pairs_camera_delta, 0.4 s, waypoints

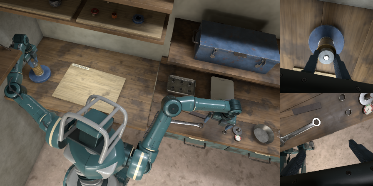R 427 174 1130, -8 51 86, 94 33 -11, 110. L -689 -195 1316, -10 51 85, 29 -81 51, 37. Base. Camera 2096, 8 -51 -86

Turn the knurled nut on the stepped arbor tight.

R: position x=+0 y=+0 z=+0 | L: position x=+1 y=+1 z=-1 rotation rx=-5.6 ry=+27.0 rz=+44.3 grip=-37
